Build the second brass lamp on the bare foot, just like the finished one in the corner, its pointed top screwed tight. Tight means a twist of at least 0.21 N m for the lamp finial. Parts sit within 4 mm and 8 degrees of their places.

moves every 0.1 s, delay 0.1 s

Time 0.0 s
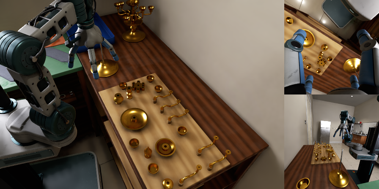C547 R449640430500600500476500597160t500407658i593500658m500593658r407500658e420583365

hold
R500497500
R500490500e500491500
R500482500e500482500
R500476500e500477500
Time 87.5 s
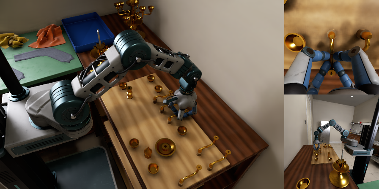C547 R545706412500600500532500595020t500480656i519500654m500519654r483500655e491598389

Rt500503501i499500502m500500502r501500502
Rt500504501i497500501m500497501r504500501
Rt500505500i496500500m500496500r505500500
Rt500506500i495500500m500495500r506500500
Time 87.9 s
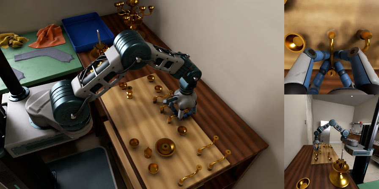C547 R545706412500600500532500595019t500482658i520500657m500521657r483500658e491598389

Rt500506500i495500500m500495500r506500500
Rt500504498i495500498m500495498r506500497
Rt500515490i477500486m500477486r523500485
R500499501t500525482i462500472m500463472r537500470
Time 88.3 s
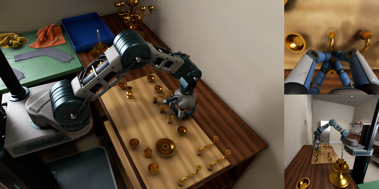C547 R545705412500600500532500595004t500489655i513500655m500513655r490500656e491598389

R500495500t500527479i458500465m500459466r540500464
R498491501t500523483i466500472m500466472r536500469
R495483505500502500500t500521486i469500476m500469476r533500474
R488479511500504500500t500517489i474500481m500474481r528500479
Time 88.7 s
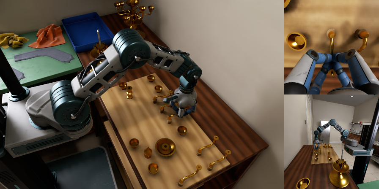C547 R544701413501600500533499594003t500490655i511500654m500512654r491500655e489596389

R475479521500510501500t500520486i471500477m500471477r531500475
R466481529499516500500t500523484i468500473m500467473r535500471
R462482532499518500500t500524482i465500470m500465470r537500468e475483511
R460483534500518500500
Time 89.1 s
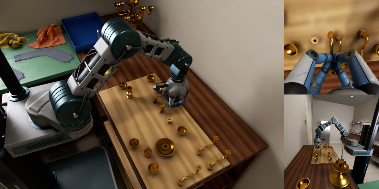C547 R532694424501600499550500586002t500490655i511500654m500512654r491500655e480588393

R460483534500518500500
R460484534500518501500
R460484534500519501500
R460483534500519501500
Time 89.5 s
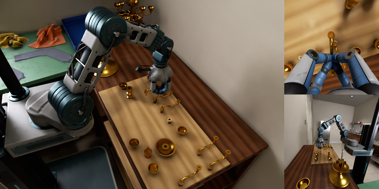C547 R515687438501600499572500570002t500490654i511500654m500511654r491500655e470581397

R460483534500518500500
R460484534500518500500
R460485533500519500500
R461484534500519500500
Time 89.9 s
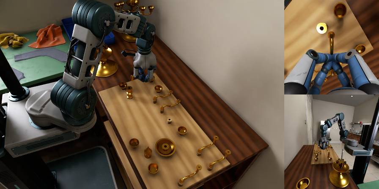C547 R498680452502600499588499547002t500490654i511500654m500511654r491500655e462577402

R461484534500518500500
R460484534500518500500
R460484534500518501500e488501513
R460484534500519500500
